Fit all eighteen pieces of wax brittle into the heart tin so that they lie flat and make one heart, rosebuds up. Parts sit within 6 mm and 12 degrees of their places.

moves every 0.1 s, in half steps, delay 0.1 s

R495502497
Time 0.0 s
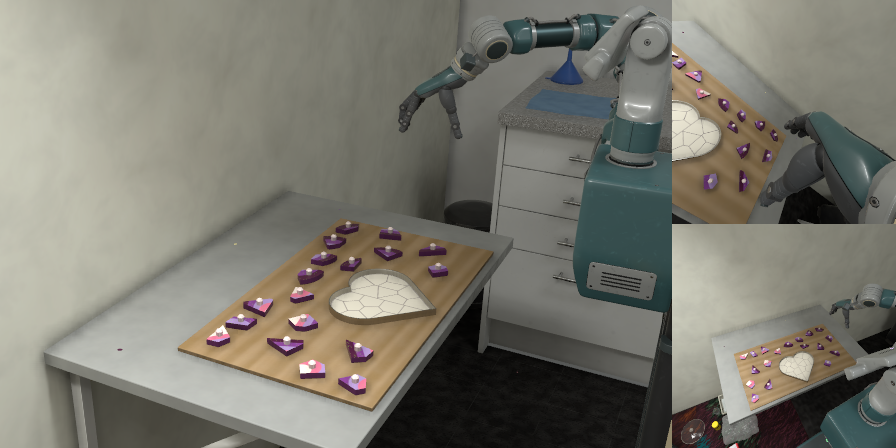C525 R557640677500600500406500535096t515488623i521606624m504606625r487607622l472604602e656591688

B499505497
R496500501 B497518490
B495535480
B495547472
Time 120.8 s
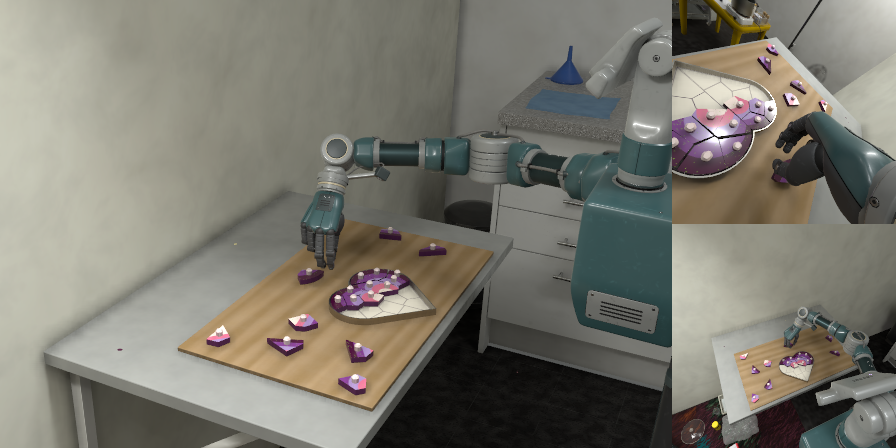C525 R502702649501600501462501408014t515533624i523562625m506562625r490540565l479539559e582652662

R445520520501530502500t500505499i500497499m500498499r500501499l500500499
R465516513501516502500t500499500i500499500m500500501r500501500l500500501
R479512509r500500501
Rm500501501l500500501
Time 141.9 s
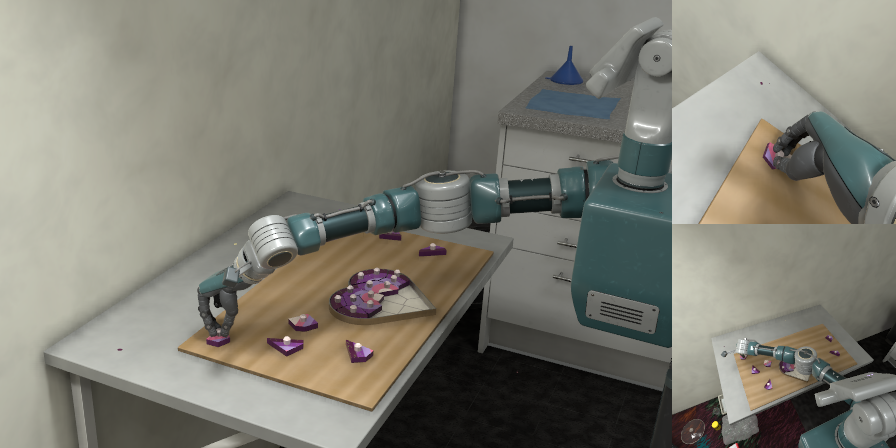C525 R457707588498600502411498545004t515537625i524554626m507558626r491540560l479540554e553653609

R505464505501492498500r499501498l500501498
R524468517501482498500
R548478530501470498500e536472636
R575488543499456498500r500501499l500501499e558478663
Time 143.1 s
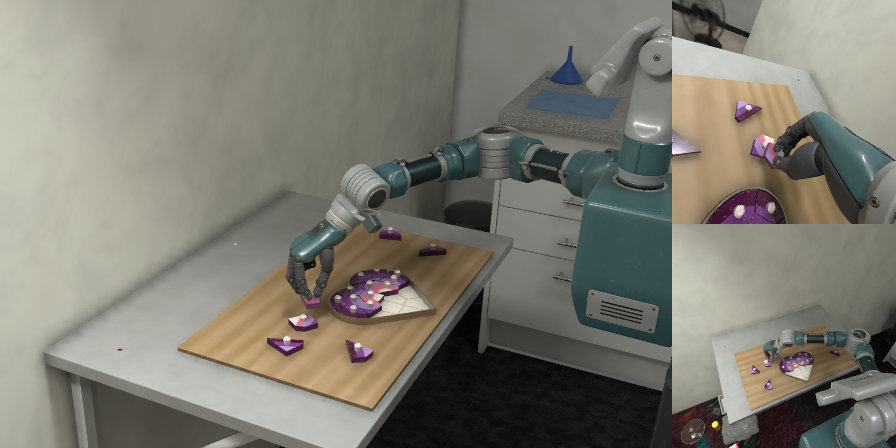C525 R504699612499600502408500461005t516537625i524555626m507558625r490542556l478542551e592648670

R603504555499440498500
R603504555499440498500
R601504554499440498500
R590506549499448498500
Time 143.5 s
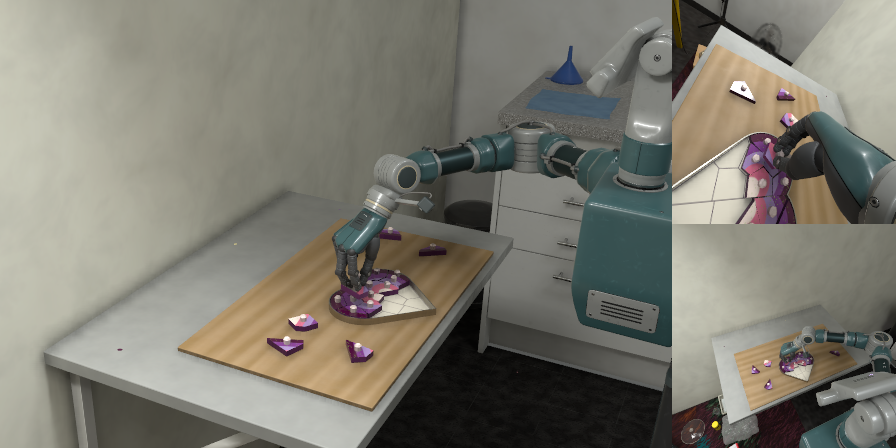C525 R526699622499600501432500427005t516537625i524555626m507558625r490542556l478542551e612650679

R572512540499456498500
R547522527501470498500
R522530516501482498500
R508524508
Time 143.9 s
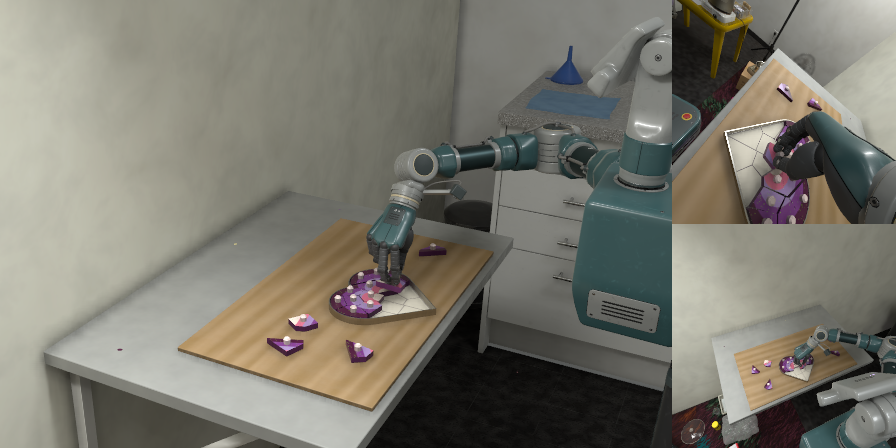C525 R540700629499600501452501412005t516537625i524555626m507558625r490542556l478542551e620651680

hold
R498504501
hold
hold
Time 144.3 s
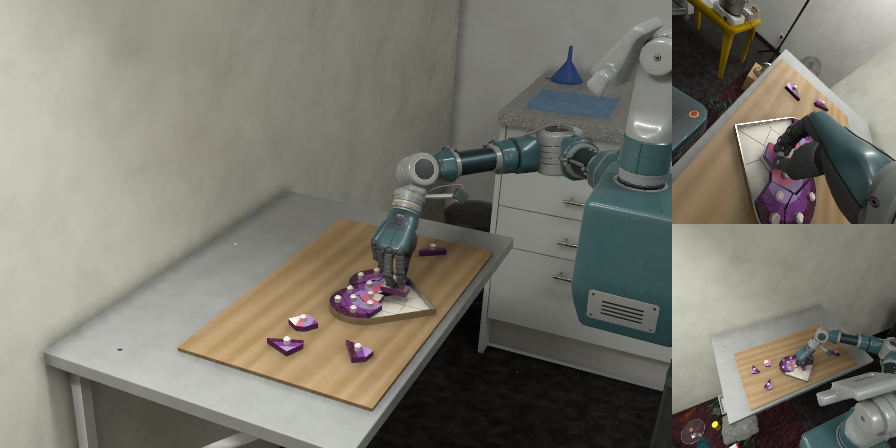C525 R542703630500600501455501411005t516537625i524555626m507558625r490542556l478542551e621652681

R494504500
Re527482507
hold
hold
hold
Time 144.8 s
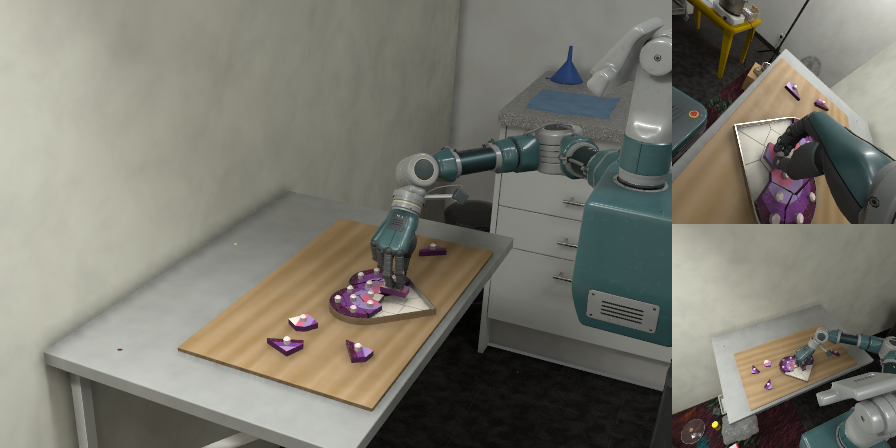C525 R541703630500600501455501411005t516537625i524555626m507558625r490542556l478542551e620651681

R498504501499498498500
R496506501
R496510501
R496514501
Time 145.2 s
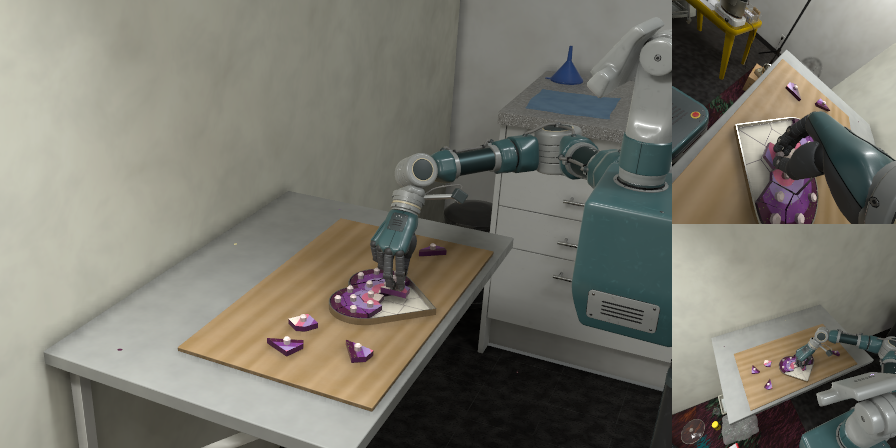C525 R541704630501600500456501410004t516537625i524555626m507558625r490542556l478542551e620651680

R493514502
R491514502
R491514502
R492514500
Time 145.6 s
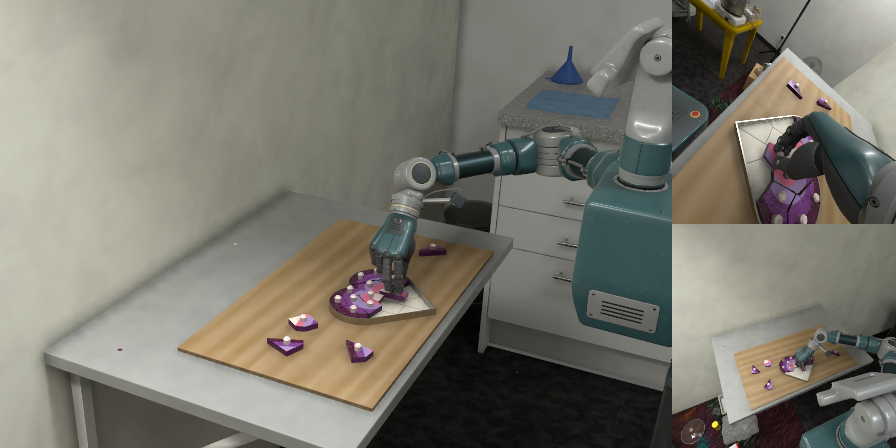C525 R541706630501600500456501410005t516537625i524555626m507558625r490542556l478542551e619652680

hold
hold
hold
R496506501t501506498i499497499m500497499
Rt500501500i500499500m500499500
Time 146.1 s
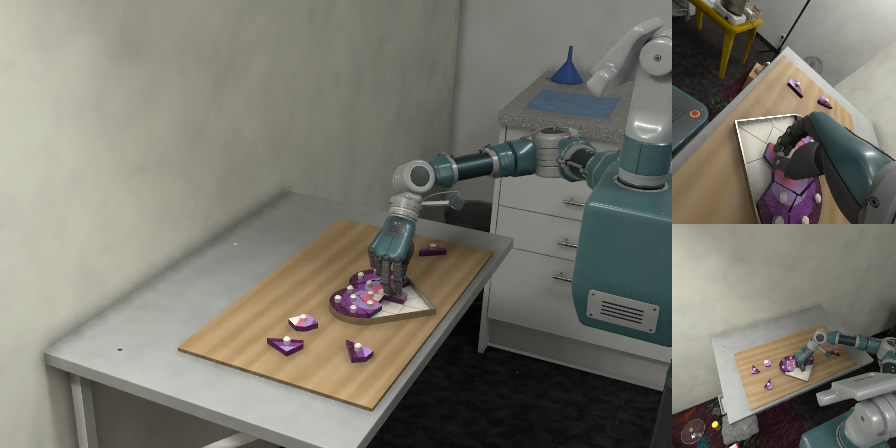C525 R540707630501600500456501410005t516537625i524555626m507558626r490542556l478542551e619653680

R496506501t500499500i500501500m500501500
Rt500498500i500502500m500502500
Rt500498500i500502500m500502500
R496502501t500497500i500503500m500503500
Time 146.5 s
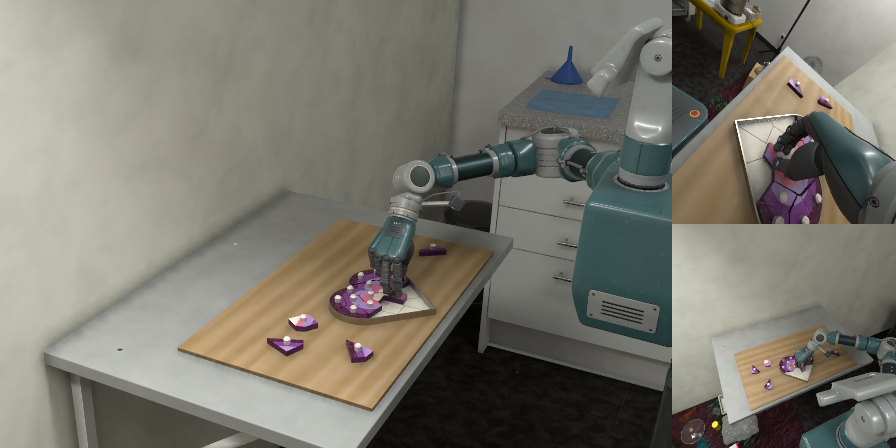C525 R540707630501600500456501410008t515535625i524557626m507560626r490542556l478542551e619653680

R496494501t500492499i500509499m500508499r500498502l500499501
R496486501i499508499m500507499r500498506l500498505
R492478500t500496500i499505500m500502500l500499504
R483474493t499500500l500499503
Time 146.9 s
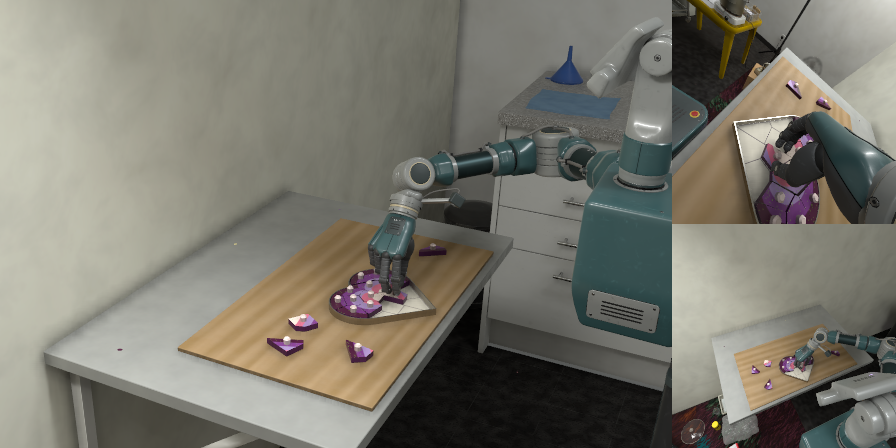C525 R540705630501600500456501410022t515528624i524564625m507567625r490540560l478540554e619652680

R465478482500496500500r500500502l501498503
R446486471500490500500t500504500i500497500m500497500r500500504l501499504
R422496458500486500500t500504499i500498499m500498499
R406500450500486500500t501508498i500496499m500497499r500501500l500501500e424492473
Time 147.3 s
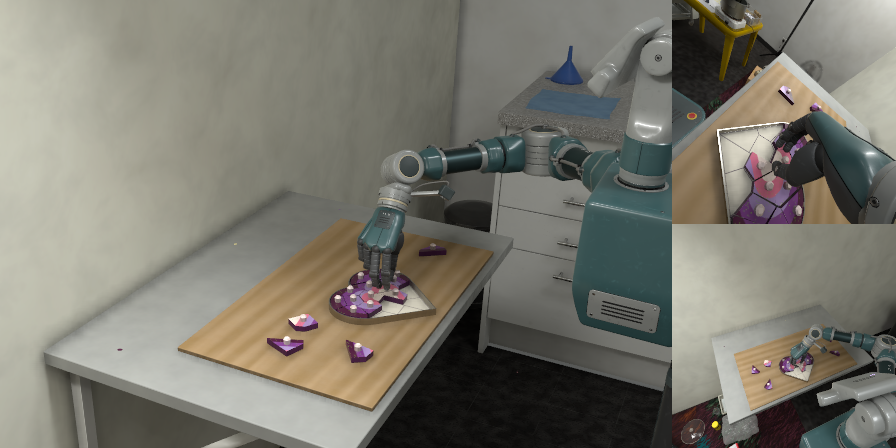C525 R531701624501600500461501408017t515531624i523563625m507563625r490540565l479539559e608652677

R399504444500484500500t500501500i500499500m500499500r500500501l500500501
R397504443502484501500t500504500i500497500m500498500r500500499l501500500
R397504443501484502500t500505499i500497499m500497499r500500497l501500498
R397504445501484502500t500498500i500501500m500500501r500500501l500500501
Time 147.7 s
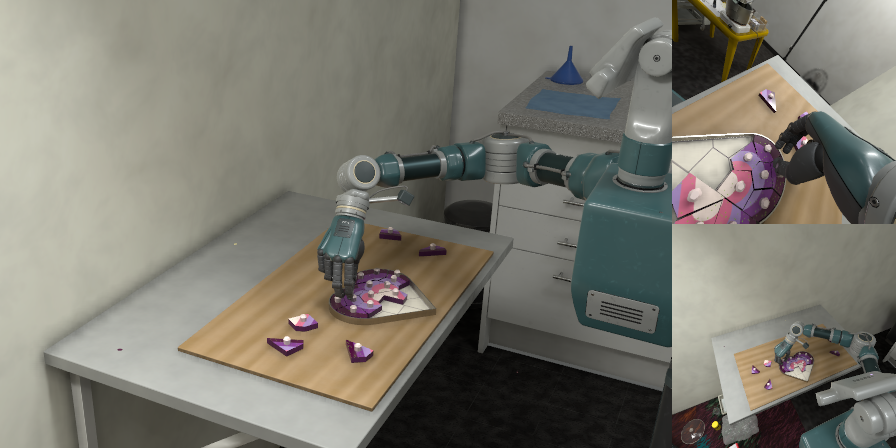C525 R511701613501600501472501404009t515536624i523560625m507561625r490541564l479539558e586653665

R409512453499486502500t500496501i500502501m500501501e434490445
R424520461500490500500r500500502l500500502
R447522475502494501500r500500501
R464518486501496502500
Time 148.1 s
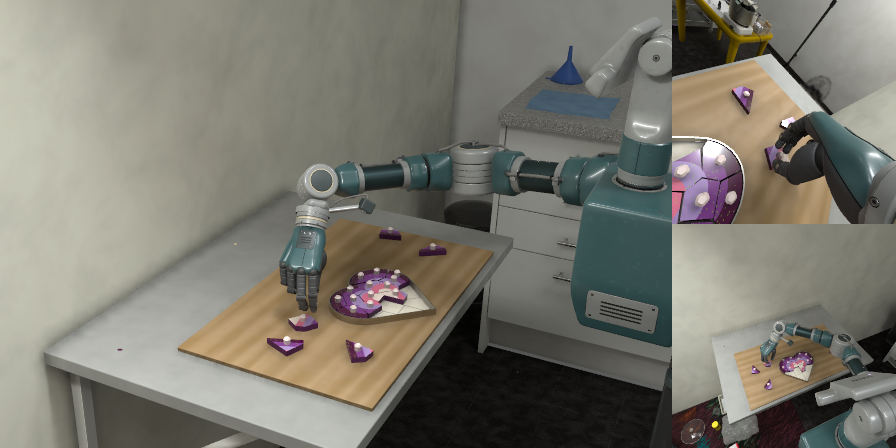C525 R497703605501600500479501402014t515532624i523562626m507562626r490540566l479539560e573654653

R480512497
hold
hold
R492504500
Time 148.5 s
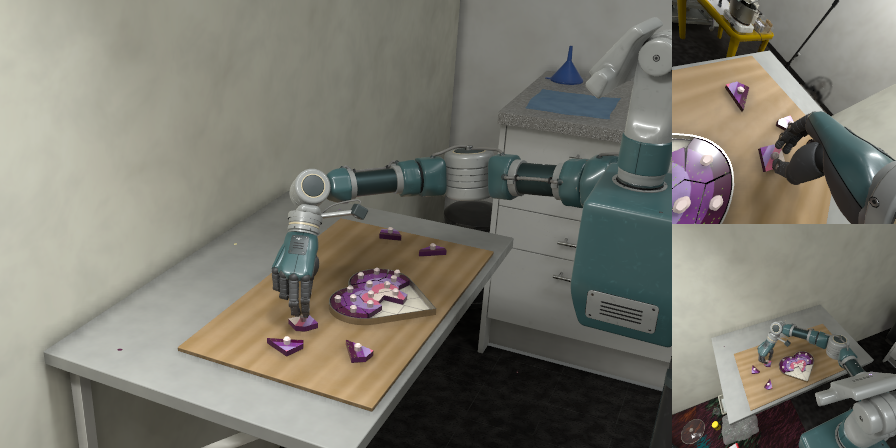C525 R495704604500600501480501402015t515532625i523562626m507562626r490540566l479539560e570655649

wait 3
R491514502501500498500
R491522502
R492526500
R492520500
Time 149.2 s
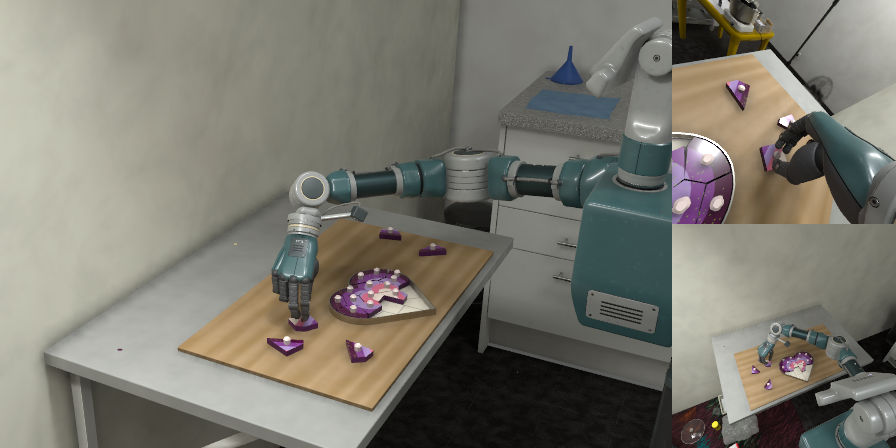C525 R495707604500600501480501402015t515532625i523562626m507562626r490540566l479539560e570656648

R494514500
R493510502t500504500i500496500m500496500
Rt500506500i500494500m500494500
Ri500493500
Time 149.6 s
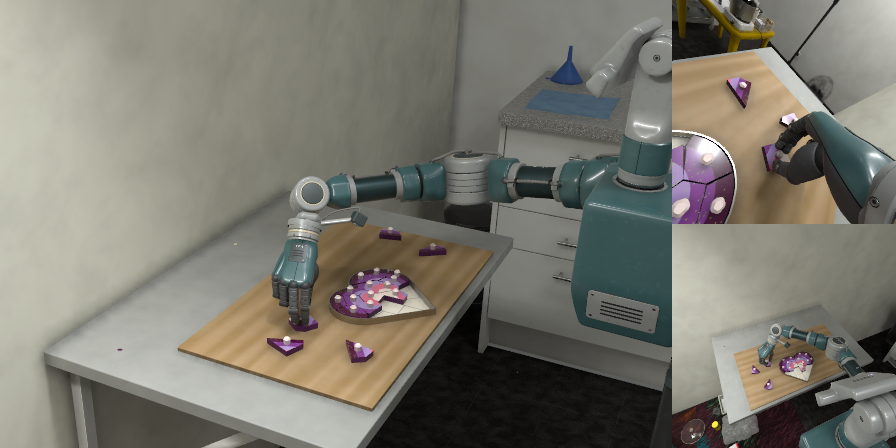C525 R495708604500600501480501402012t515533625i524560626m507560626r490540566l479539560e570657648

Ri500493499m500494499
Rt500504499i500497499m500498499
Rt501509497i499496498m499496498r500500498l500500498
Rt501511496r500500497l501500497
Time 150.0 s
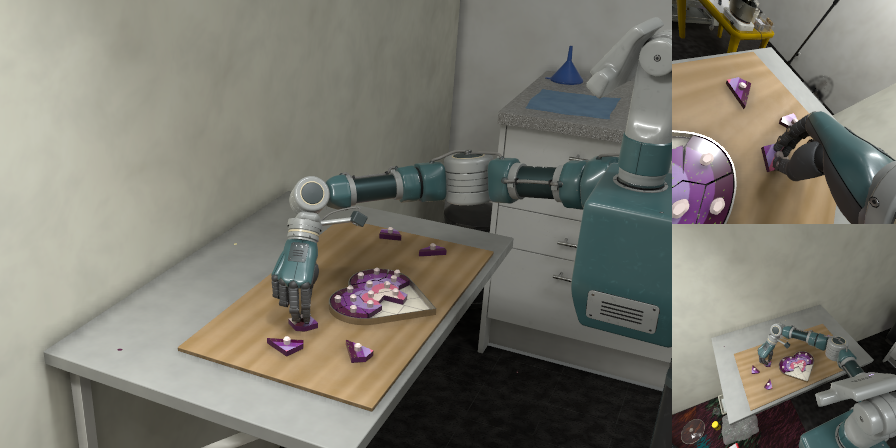C525 R495708604500600501480501402007t515535625i524557626m507557626r490540566l479539560e570657648

Rt501511497i499494498m499495498
Rm500495498r500500497l501501497
R491508502r500500497
R493504502
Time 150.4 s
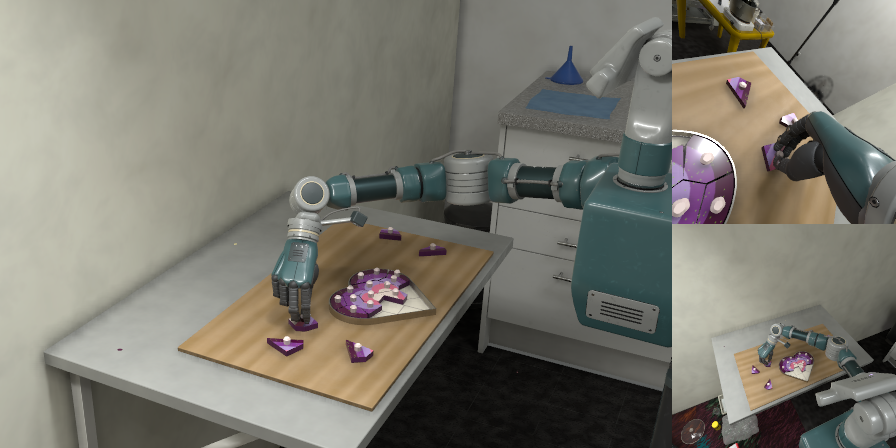C525 R495708604500600501480501402005t515536625i525557626m506556625r490540562l479540555e570657648

R494498500i498494498r500500497l500500498
R494488500
R499472504500504500500
R508464508500510500500r500501498l500501498
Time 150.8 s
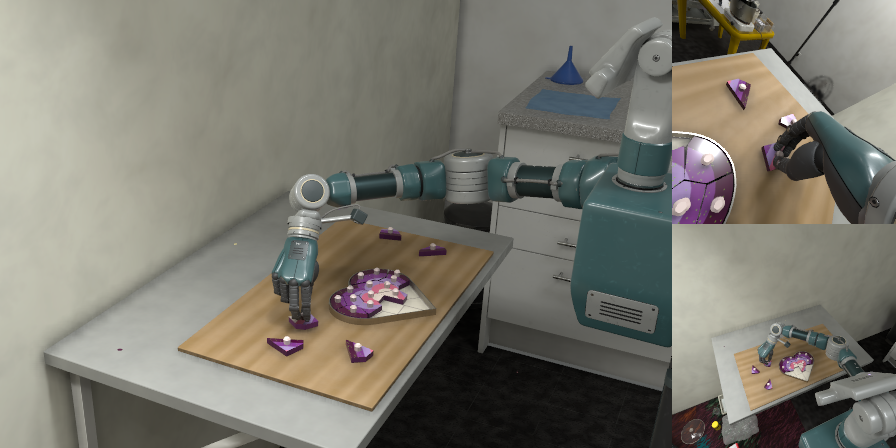C525 R495705604500600501479501402005t515536625i524557626m506556626r491540559l479540553e570656649

R531466517500524500500
R553476527501538498500e588466596
R583488539501556498500r499501498l500501499e624460614
R604496545500568500500
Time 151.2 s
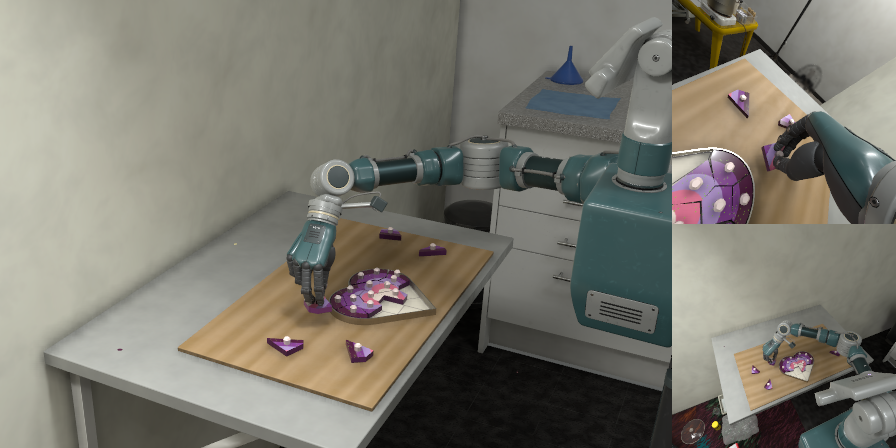C525 R506699609500600502455502411005t515536625i524557626m506556626r490541557l479541552e584651664

R618502546500574500500
R615502543498572499500r500502499
R600506535498564499500
R581510528498554499500
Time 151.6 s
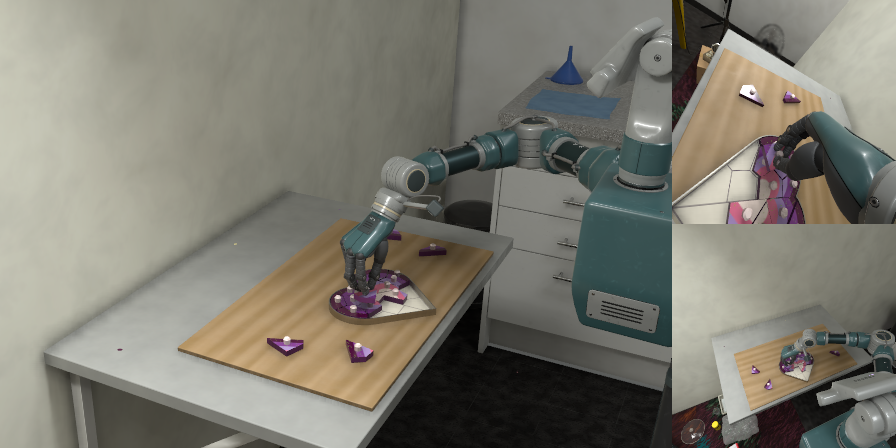C525 R530699618499600501418500443005t515536625i524557626m506556626r490543556l478542551e612646679

R552520520499538498500
R527528514499522498500
R509524506501510498500
hold
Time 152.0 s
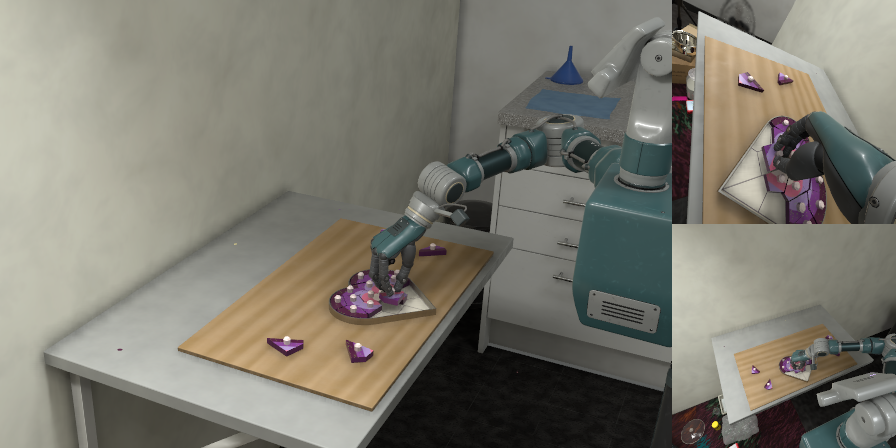C525 R538703621500600500409500460005t515536625i524557626m506556626r490543556l478542551e621647681

hold
hold
hold
R495504503498500499500
R497506505494502500500
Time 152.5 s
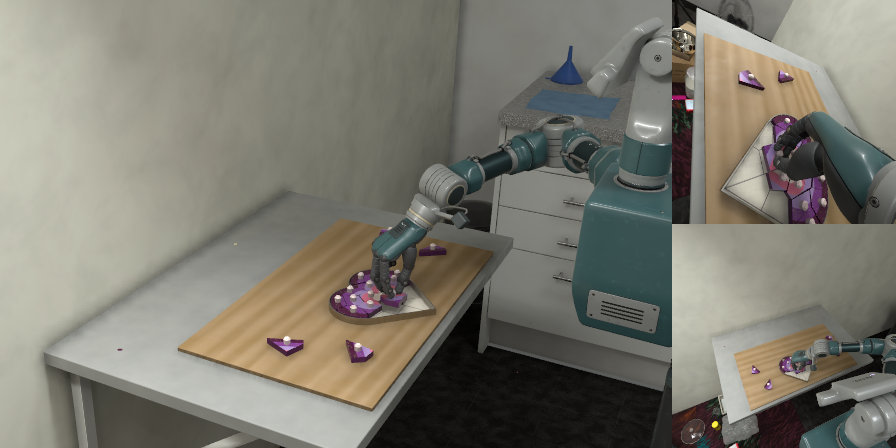C525 R538703621500600500408500460005t515536625i524557626m506556626r490543556l478542551e621647681

R497510505493502502500
R497512503496500501500
R496514501498500499500
R494516500
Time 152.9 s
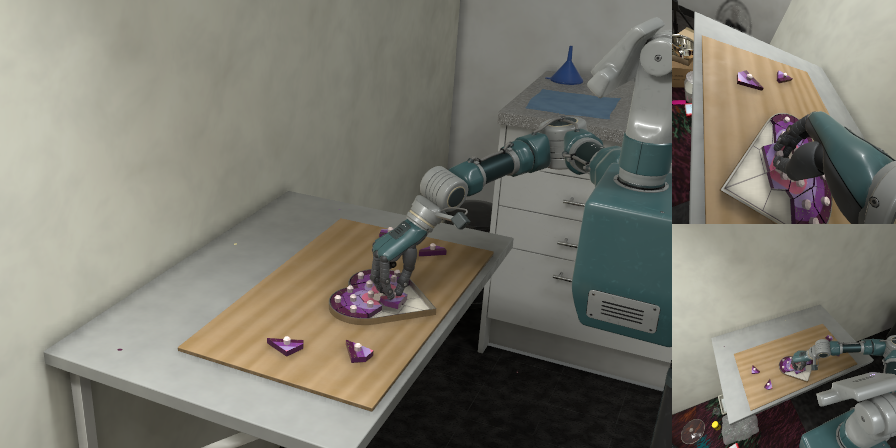C525 R538705622499600497408498461005t515536625i524557626m506556626r490543556l478542551e623648681

R493516502500502500500
R495514503
R495510503500502500500
hold
